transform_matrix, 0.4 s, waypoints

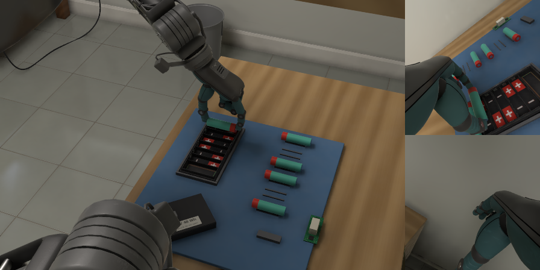R 535 -382 309, 0 0 -100, 100 0 0, 96, tips 15 -12 123, 21 106 124, 4 106 125, -13 107 122. L 279 282 65, 0 0 -100, -100 0 0, 40, tips 15 -9 124, 15 -83 125, 6 -45 62, -10 -44 55. Camera 578 -591 830, -28 70 -66, 93 36 -1
right matrix: 0.000 1.000 -0.001 0.535 1.000 0.000 0.001 -0.382 0.001 -0.001 -1.000 0.309; gripper: 0.096; thumb: 0.015 -0.012 0.123; index: 0.021 0.106 0.124; middle: 0.004 0.106 0.125; ring: -0.013 0.107 0.122
left matrix: -0.002 -1.000 0.001 0.279 -1.000 0.002 0.000 0.282 0.000 -0.001 -1.000 0.065; gripper: 0.040; thumb: 0.015 -0.009 0.124; index: 0.015 -0.083 0.125; middle: 0.006 -0.045 0.062; ring: -0.010 -0.044 0.055

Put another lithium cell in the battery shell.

right matrix: 0.001 1.000 0.000 0.535 1.000 -0.001 0.000 -0.382 0.000 0.000 -1.000 0.309
left matrix: 0.000 -1.000 0.000 0.271 -1.000 0.000 0.001 0.289 -0.001 0.000 -1.000 0.062; gripper: 0.025; thumb: 0.016 -0.026 0.124; index: 0.016 -0.067 0.124
